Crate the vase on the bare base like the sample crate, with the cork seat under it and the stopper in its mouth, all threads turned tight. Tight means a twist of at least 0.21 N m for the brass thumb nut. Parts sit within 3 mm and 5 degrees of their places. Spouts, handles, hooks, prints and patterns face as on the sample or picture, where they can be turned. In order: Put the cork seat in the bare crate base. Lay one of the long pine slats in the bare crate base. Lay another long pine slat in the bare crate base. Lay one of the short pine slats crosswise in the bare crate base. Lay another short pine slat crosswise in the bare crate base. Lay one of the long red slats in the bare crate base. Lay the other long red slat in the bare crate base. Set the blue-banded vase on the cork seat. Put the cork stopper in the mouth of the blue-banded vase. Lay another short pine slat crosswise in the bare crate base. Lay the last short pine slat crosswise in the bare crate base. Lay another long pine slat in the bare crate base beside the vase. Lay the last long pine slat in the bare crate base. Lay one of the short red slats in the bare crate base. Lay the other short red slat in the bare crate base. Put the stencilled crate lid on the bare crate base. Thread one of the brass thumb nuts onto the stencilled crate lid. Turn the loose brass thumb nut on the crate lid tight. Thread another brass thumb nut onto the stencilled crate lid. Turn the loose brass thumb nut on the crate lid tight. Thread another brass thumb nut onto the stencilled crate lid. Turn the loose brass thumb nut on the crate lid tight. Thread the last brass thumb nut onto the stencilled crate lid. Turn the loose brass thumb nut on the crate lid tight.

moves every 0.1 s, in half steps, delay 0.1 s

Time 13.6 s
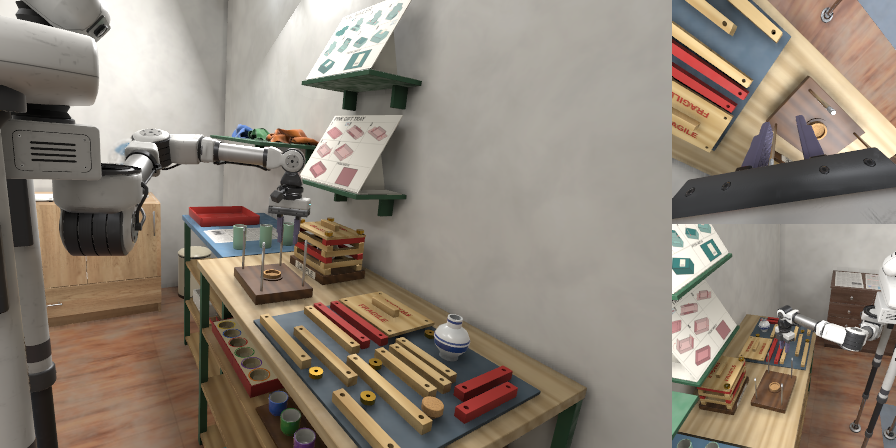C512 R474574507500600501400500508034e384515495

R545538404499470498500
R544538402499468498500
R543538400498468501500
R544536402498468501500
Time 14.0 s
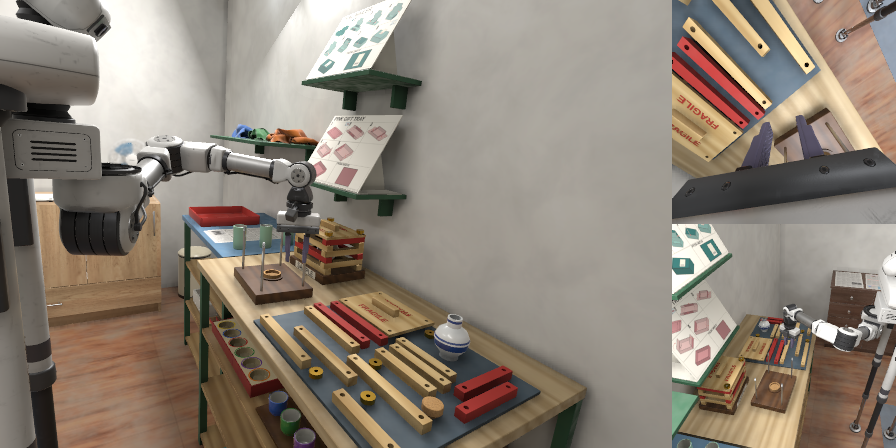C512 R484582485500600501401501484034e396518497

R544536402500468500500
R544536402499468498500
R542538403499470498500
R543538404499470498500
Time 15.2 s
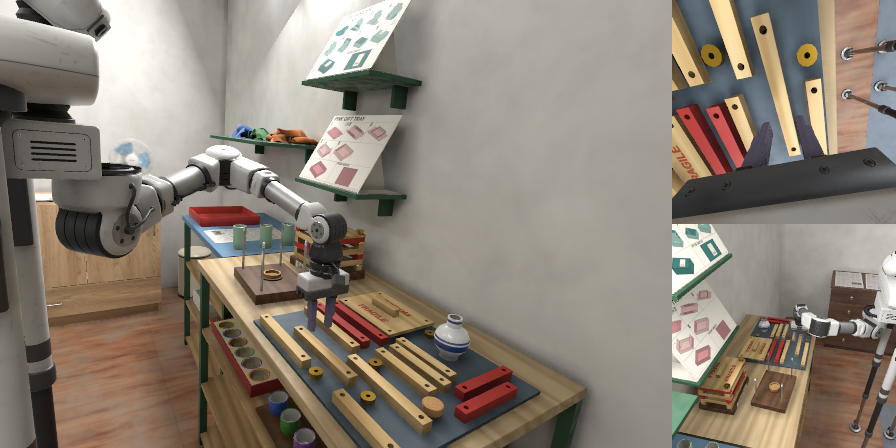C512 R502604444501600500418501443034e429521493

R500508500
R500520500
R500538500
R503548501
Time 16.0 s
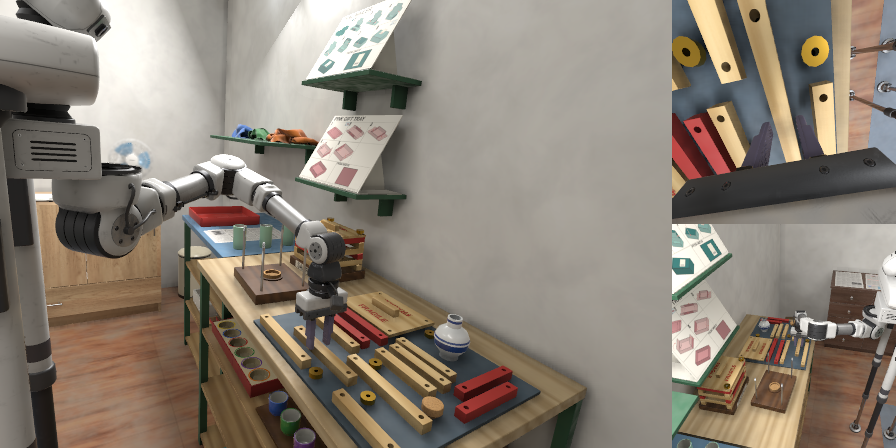C512 R502617444501600500418501443034e432528494

R500514500
hold
R500502500
hold
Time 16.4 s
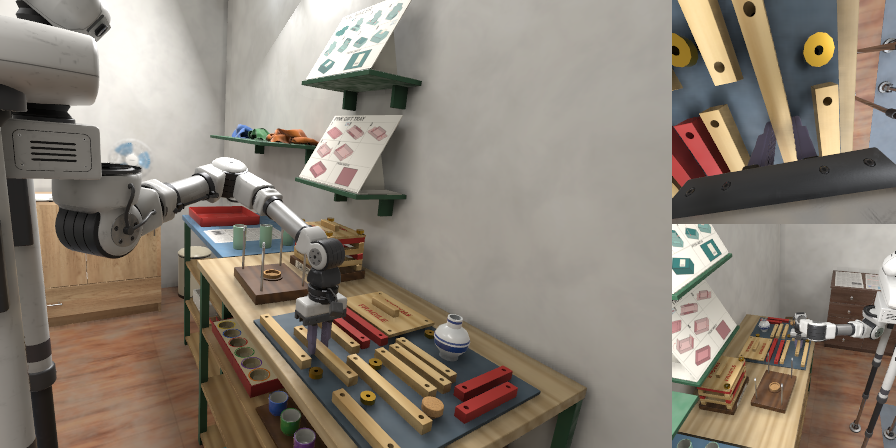C512 R502618444500600500418501443023e433529494

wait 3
R500486500
R498468505
R492450527
R484442553
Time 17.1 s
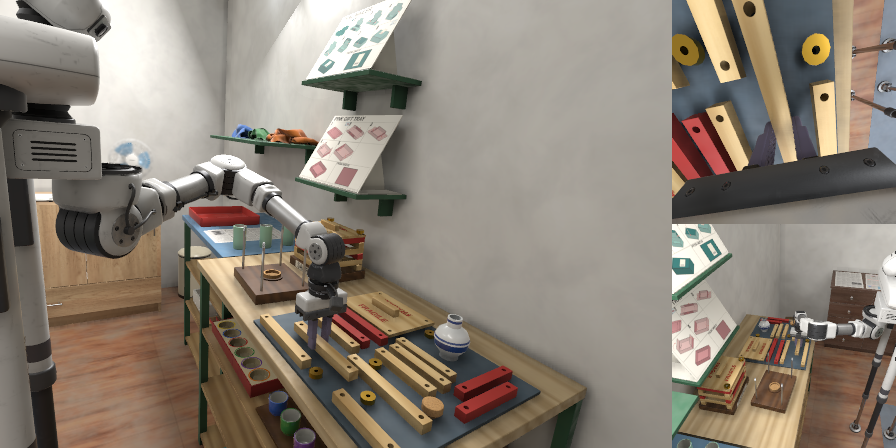C512 R502614445500600500418501443023e432528494

R479442577498502501500
R474446590
R475448596500502500500
R473448597
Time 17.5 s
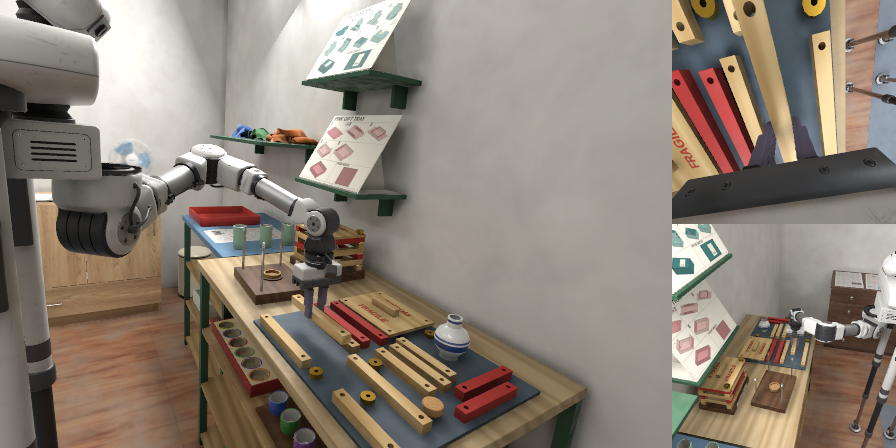C512 R497601464501600500417500444023e415521497

R472448595500502500500
R472448595500504500500
R475450596
R473450597501502502500
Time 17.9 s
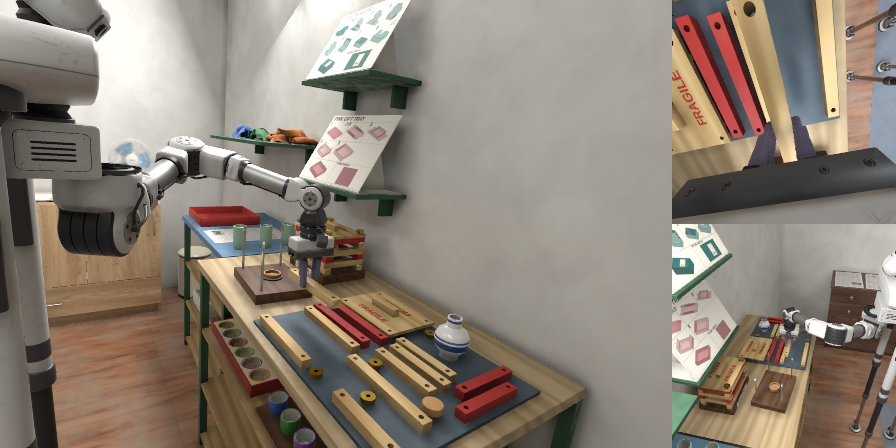C512 R492591481501600499416500446023e404518497

R472450595503502501500
R472450595502502499500
R473448597500502500500
R474450595500502500500
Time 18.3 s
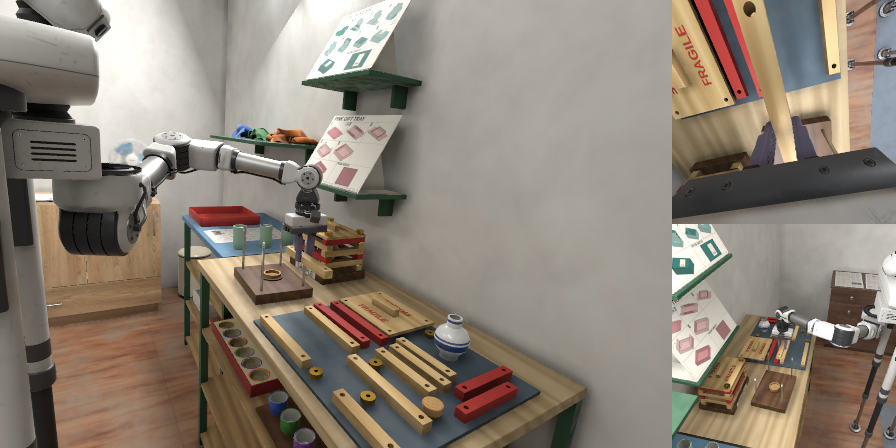C512 R486581502501600500415501447023e396516497

R475456587500502500500
R478462578
R484472557501502502500
R490484542
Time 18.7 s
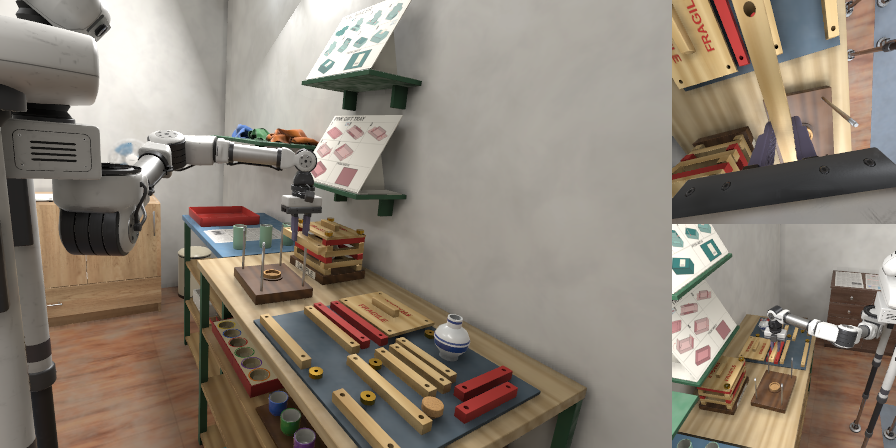C512 R480571520501600500414500449023e393515496

R488490551502502499500
R480490572502502499500
R472488591500502500500
R472488600500502500500
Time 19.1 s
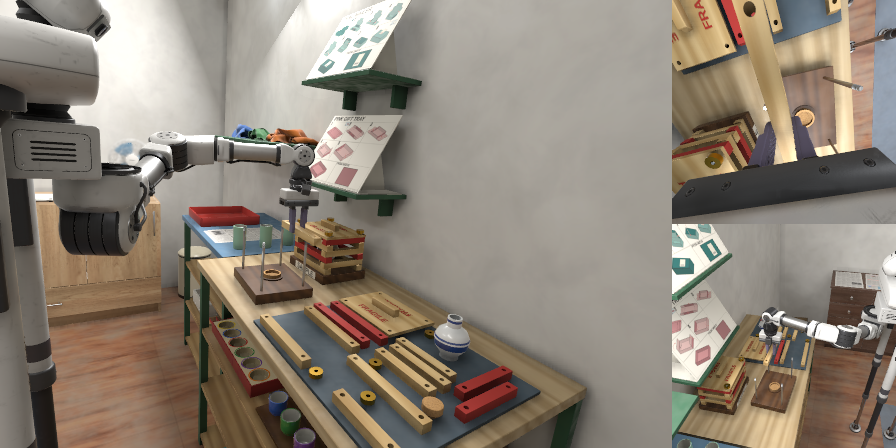C512 R477569531501600500413501450023e393516497

R471496603500502500500
R475506592
R482520563503502501500
R492526532
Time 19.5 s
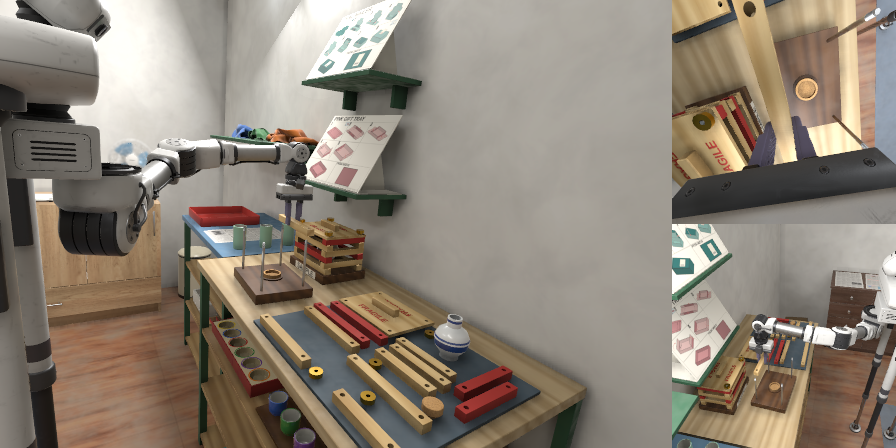C512 R471570552500600500413500451023e399521498

R498518510
hold
hold
R500500500
hold
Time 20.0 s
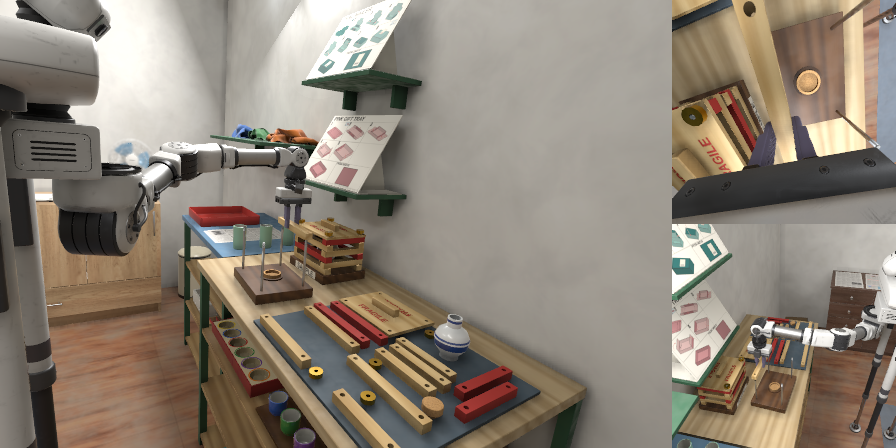C512 R471572553500600501413501451023e399522499

R500504500
R502506499499502498500
R500510500
R500512500
R500510500
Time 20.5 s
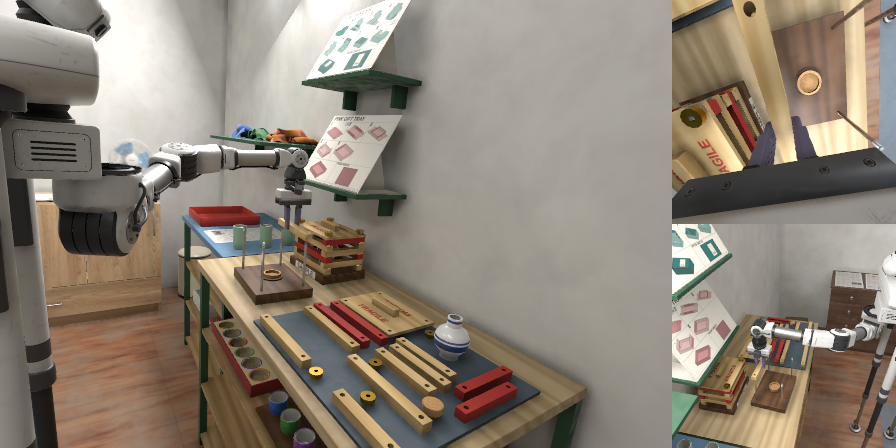C512 R471574553501600500412501452023e398523499

hold
hold
hold
R500516500
R500536500
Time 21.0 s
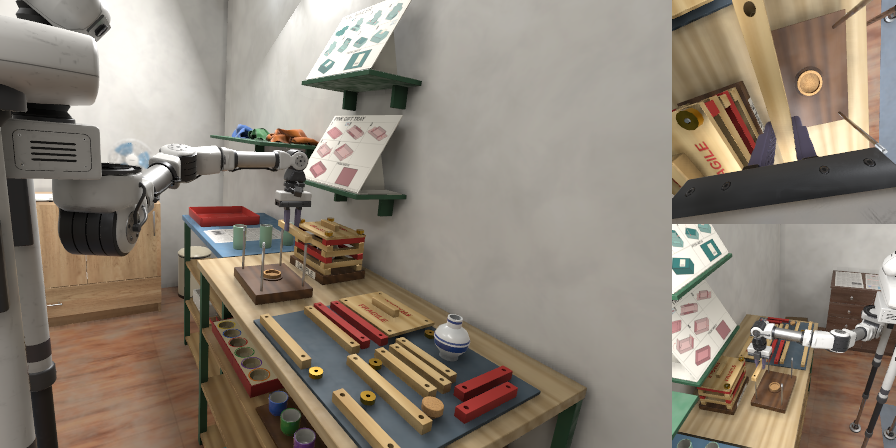C512 R471575553501600500412501452023e398523499

R500566500
R502586499
R502600499
R500600500
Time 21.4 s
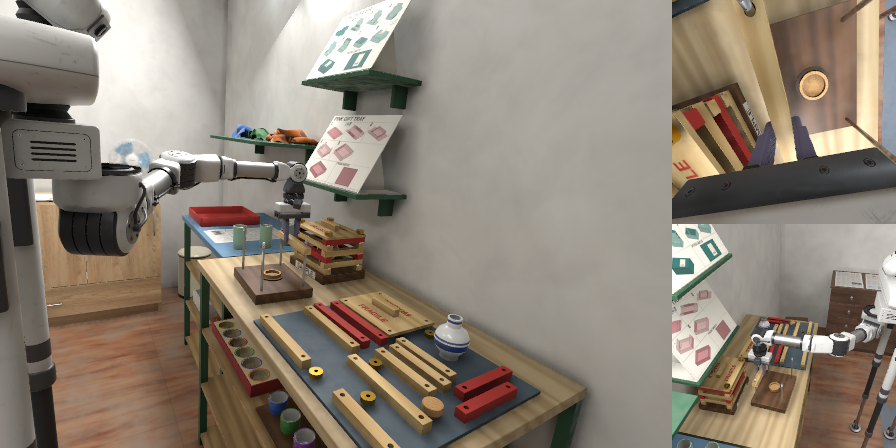C512 R471590554501600500412501452023e397531501

R500596500
R500584500
R502560499
R500534500500498500511
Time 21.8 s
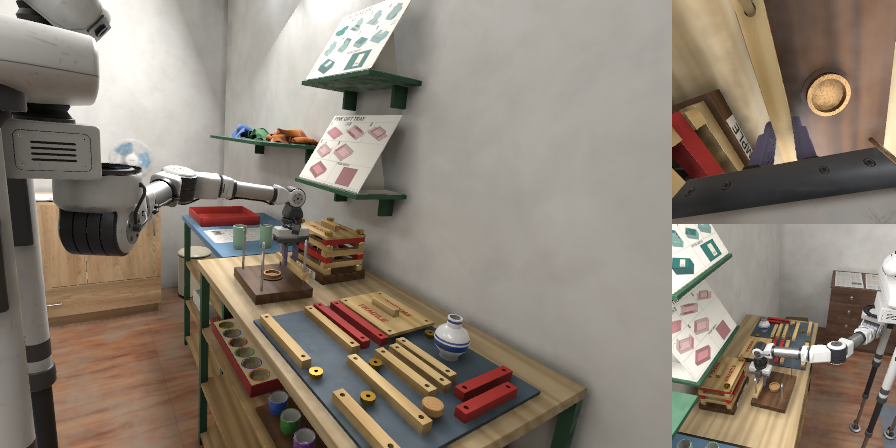C512 R471607554501600500412501452023e397539502

R500514500
hold
hold
hold
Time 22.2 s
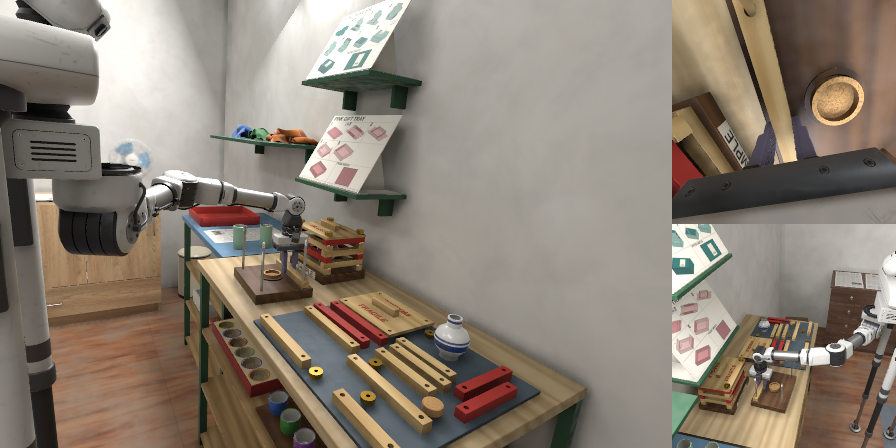C512 R471611554501600500413501451023e397541502

hold
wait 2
R500484500
R501464497
R501438488
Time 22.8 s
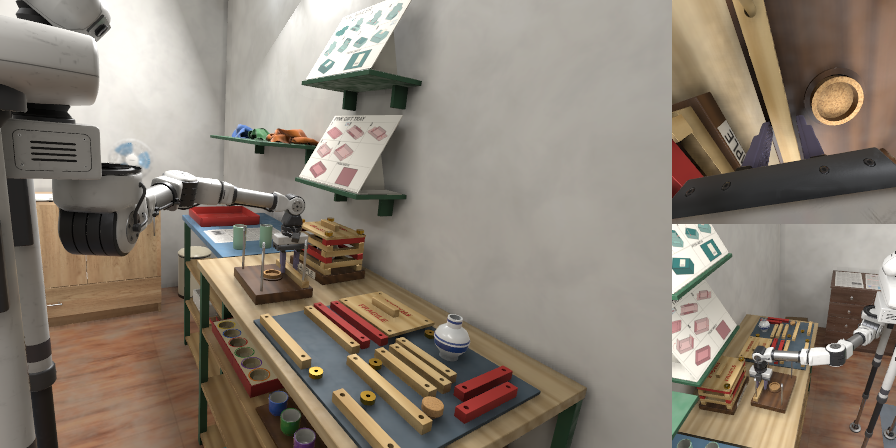C512 R471611554501600500413501451034e397540502

R501422473
R503420448
R504426426500498500500
R506430414
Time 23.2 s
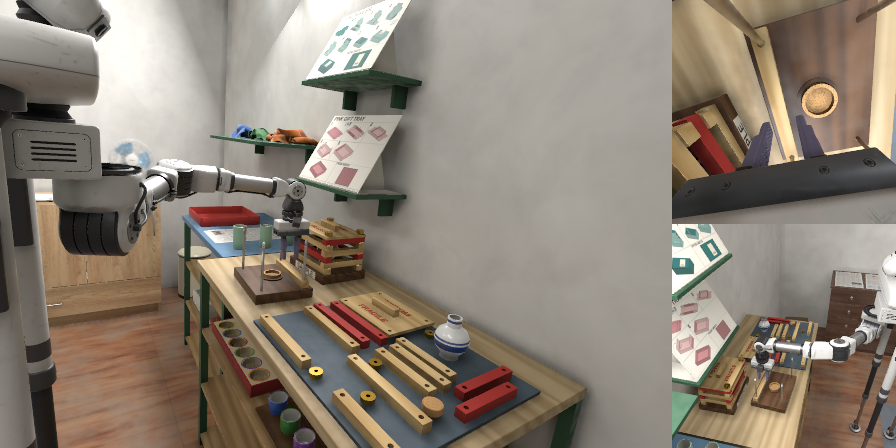C512 R472594546501600501413501451034e392529500

R506432414500498500500
R505442423498498501500
R504454435498498501500e487458486
R504476450e491472491
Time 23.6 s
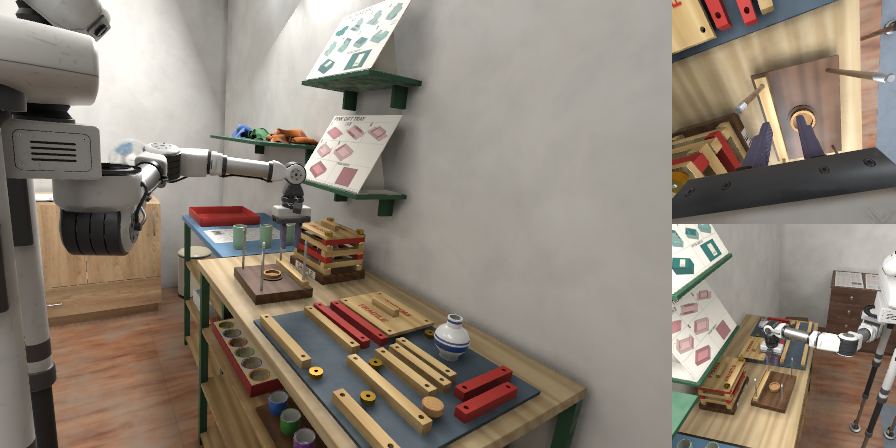C512 R473581529501600501413501450034e387520497

R503494457
R504512439498498501500
R505522417
R508526400500498500500
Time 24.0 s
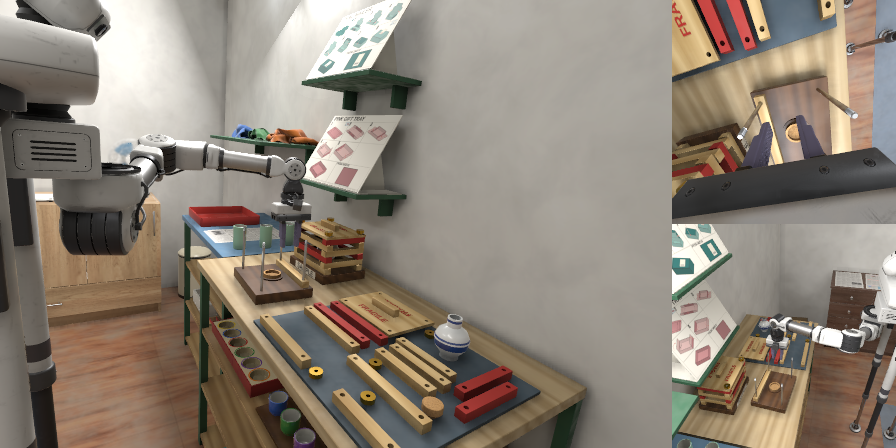C512 R474581517500600500414500449034e385518496

R508528394
R507530392500498500500
R507530392498496501500
R509528391
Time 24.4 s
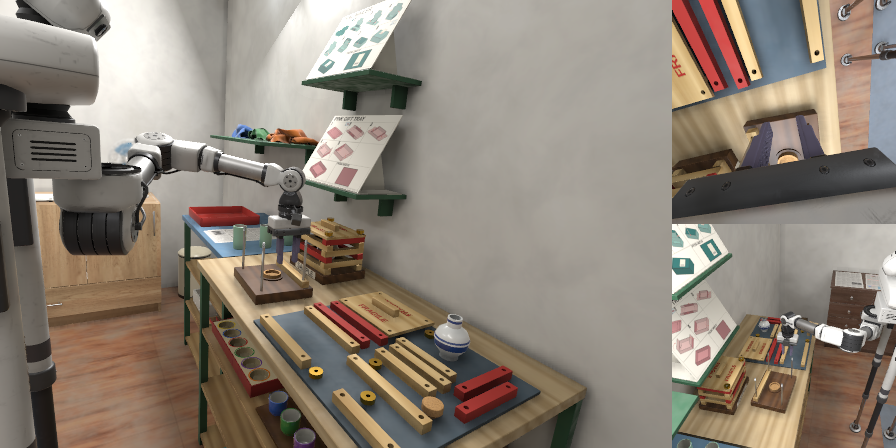C512 R475586498500600501415501448034e385517496

R509528391e526516508
R509530391499498498500e530532513
R507532392e538528512
R507536398498498501500
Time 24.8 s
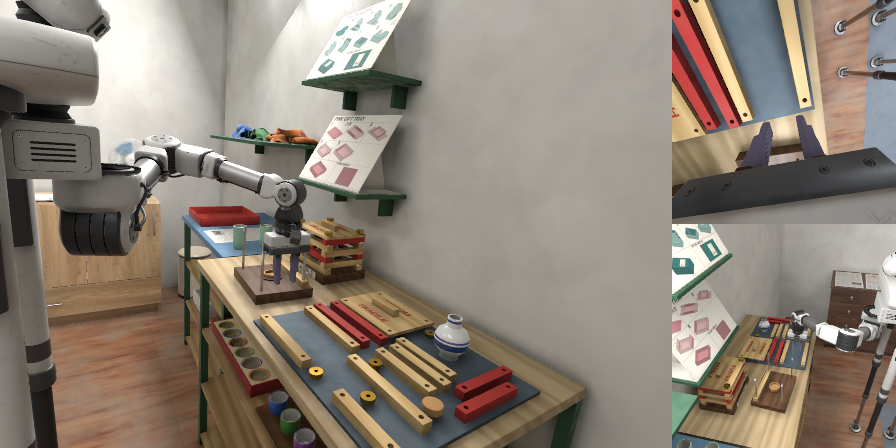C512 R477593473501600501416501446034e392521498

R506542410498498501500
R504544439
R502538471
R500522491
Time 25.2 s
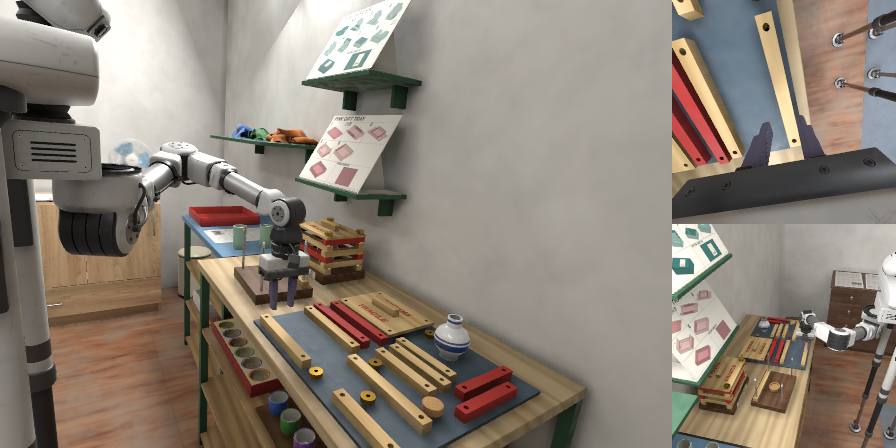C512 R478601457500600500416500445034e400522499

hold
hold
hold
R500510500
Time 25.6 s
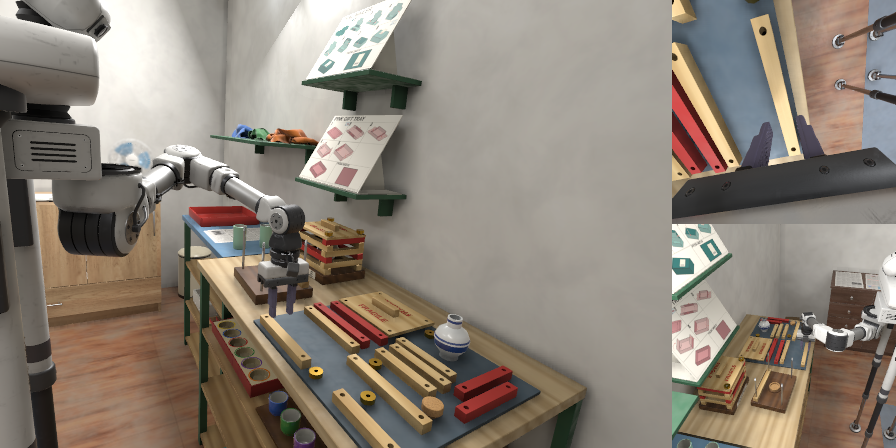C512 R478604456500600500416500445034e401524499

R500522500
R500538500
R500548500500498500500
R500548500
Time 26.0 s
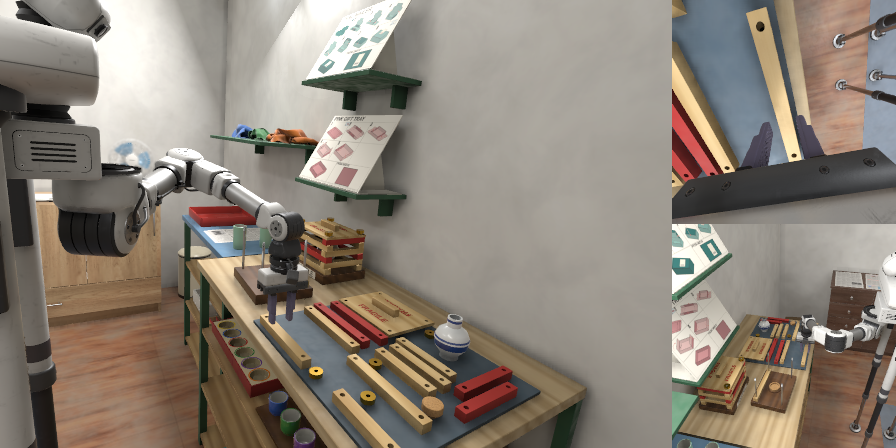C512 R478609456500600500416500445034e402526500

R500542500502500499500
R500532500
R500522500500500500480
R501512502
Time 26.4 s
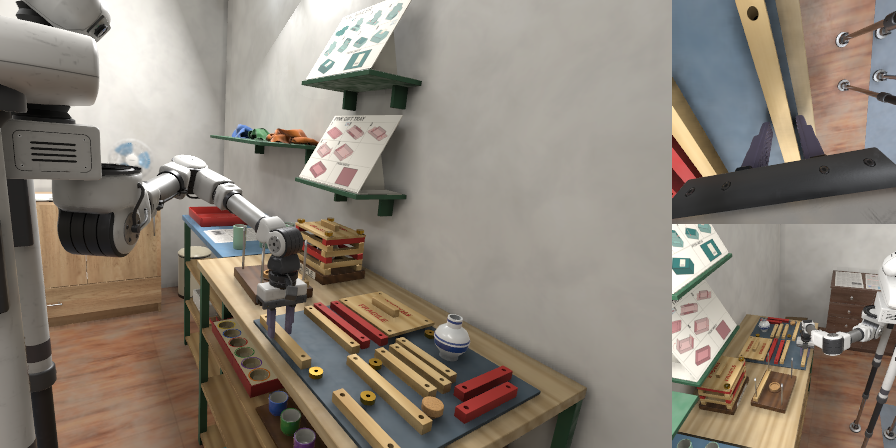C512 R478618456500600500417501445034e404531501

R500506500
hold
R500502500
hold
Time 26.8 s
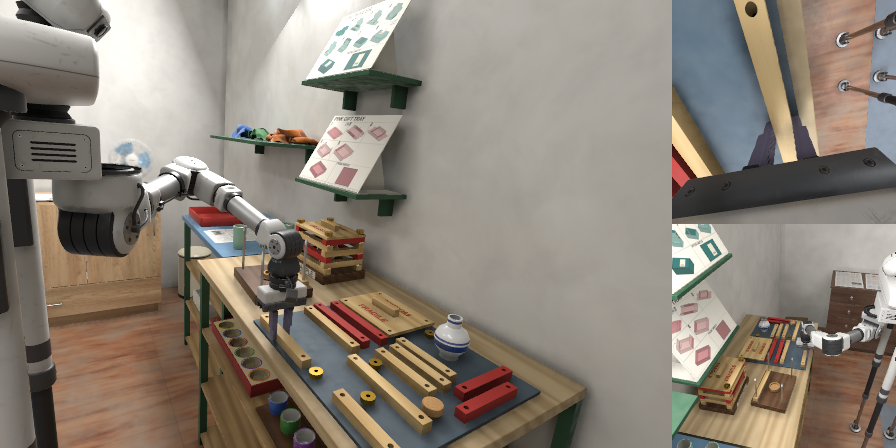C512 R478619456500600500417500445023e404531501

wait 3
R500486500
R498468505
R493440518
R484420533
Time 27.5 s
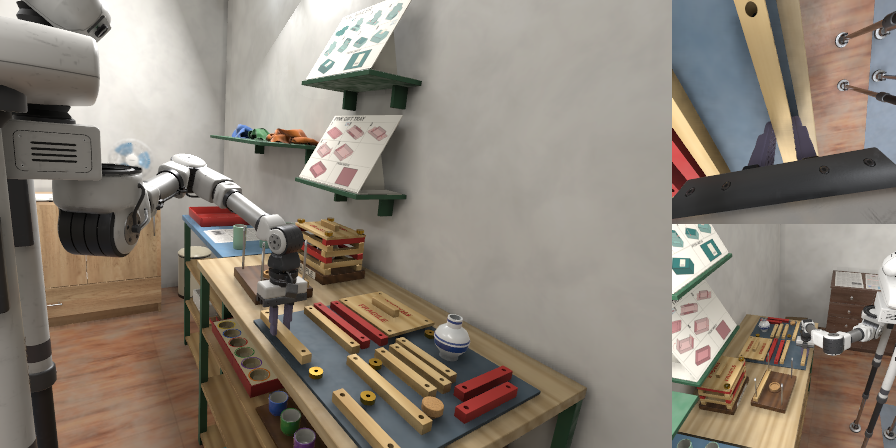C512 R478614457500600500417501445023e403530500

R479410546500502500500
R474410555
R474412560
R472412560500502500500
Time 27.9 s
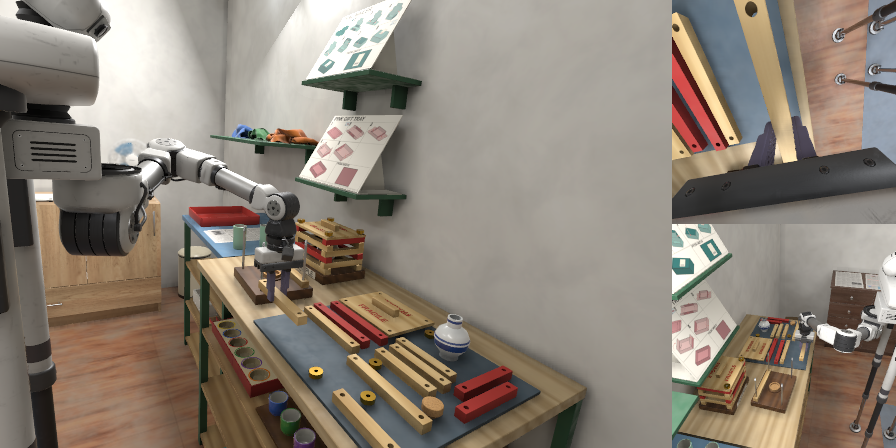C512 R473596467501600500416501445023e391520498

R474412560
R474414560e451500489
R473420562e459520496
R473432562501502502500e465514496
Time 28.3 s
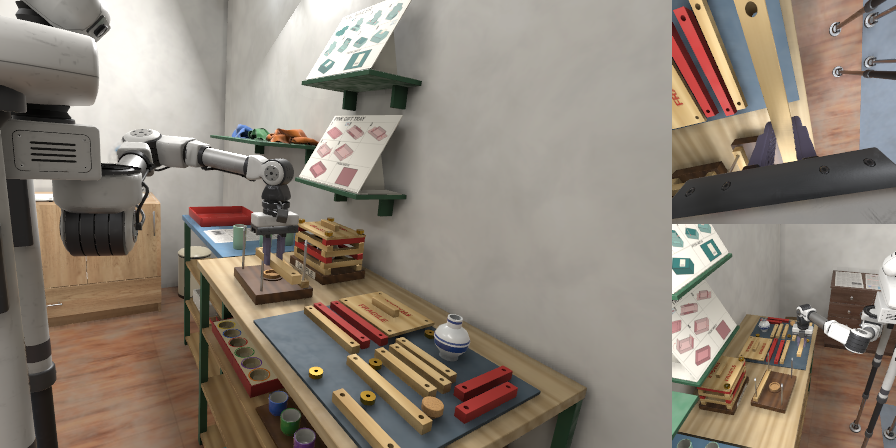C512 R468577479501600500416501446023e379516494

R477456552
R482478539
R481492541
R475496557500502500500
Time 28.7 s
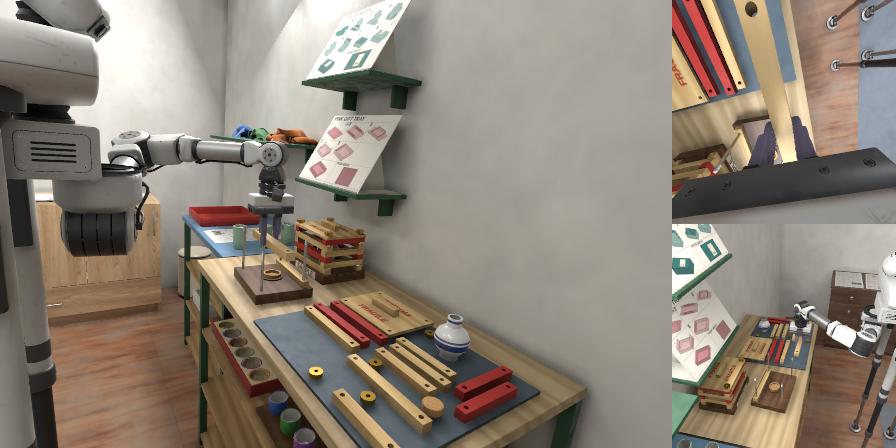C512 R463569489500600500415500447023e373517493

R466496576
R459494590500502500500
R456494598500502500500e470496487
R454496599
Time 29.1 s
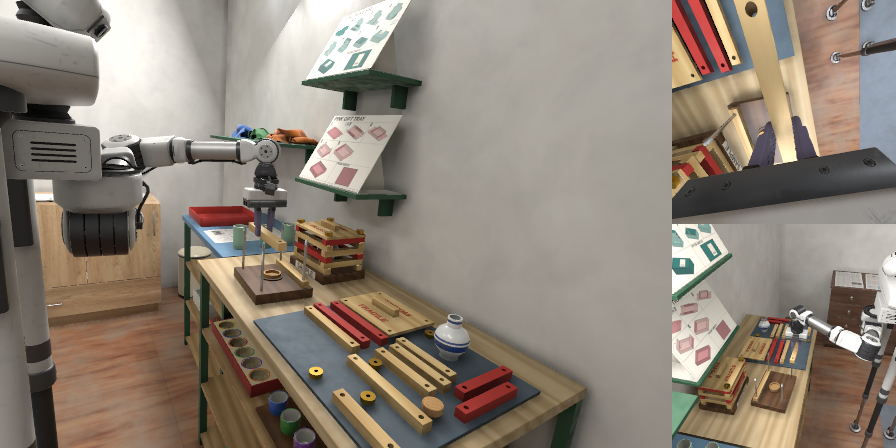C512 R456568506500600500414500448023e367520492

R454494599502502499500
R454498599
R457506596501502502500
R463514584501504502500
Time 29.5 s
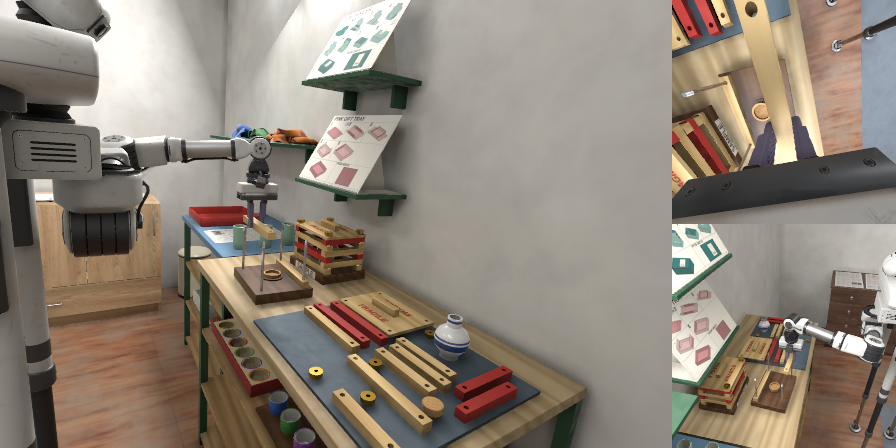C512 R446567527501600500414501449023e363521490

R477524556
R488528527
R497518508
hold
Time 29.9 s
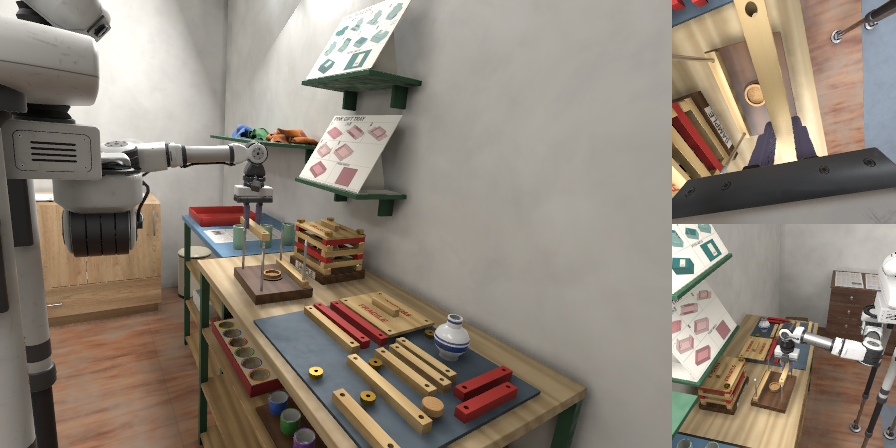C512 R441572537500600500413500451023e363524491

R500500500
R500500500
hold
R502504499
R502508499499500498500
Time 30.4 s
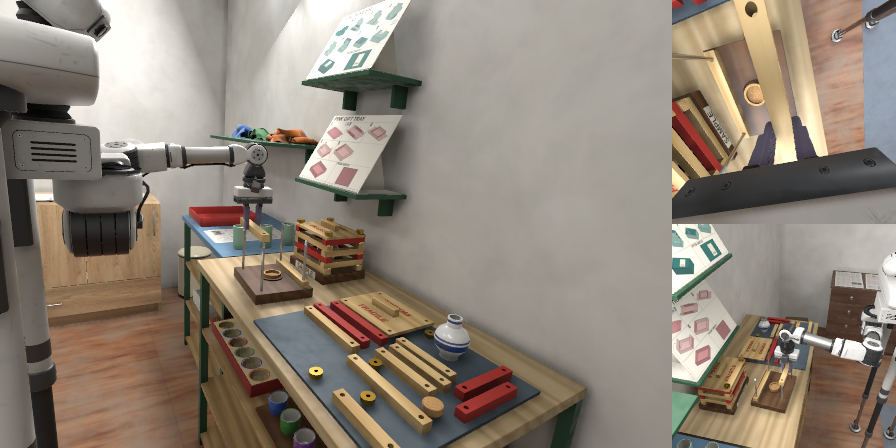C512 R441572537500600501413500451023e363525491

R500512500
R498512501
R500508500
hold
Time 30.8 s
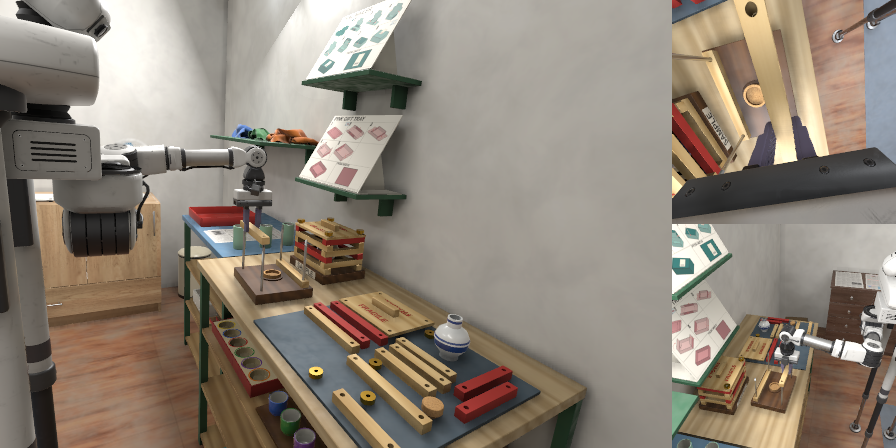C512 R441575537501600500413501451023e363526492

hold
hold
R500516500
R500536500
R500566500
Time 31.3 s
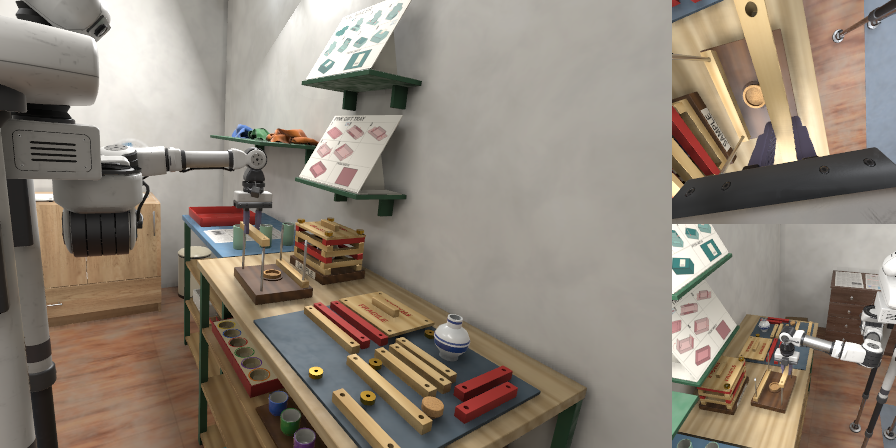C512 R441577537501600500413501451023e363527492

R500588500
R500600500
R500600500
R500596500
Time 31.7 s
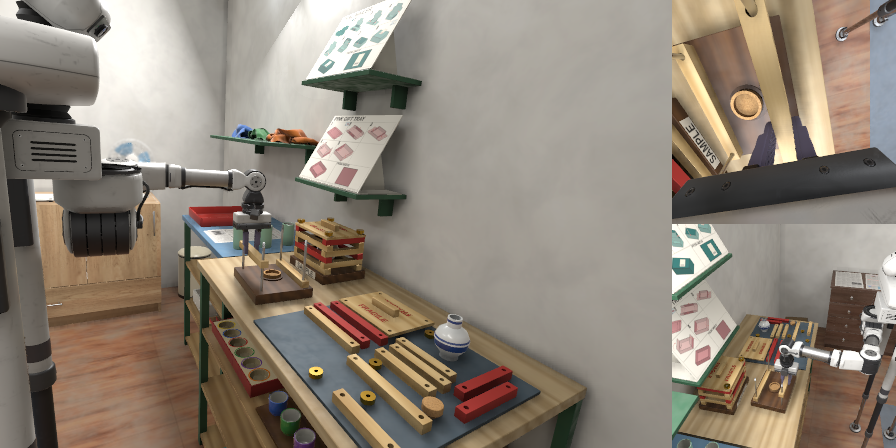C512 R441598537501600500413501451023e362537493

R502586499
R502560499
R500534500500500500511
R500512500
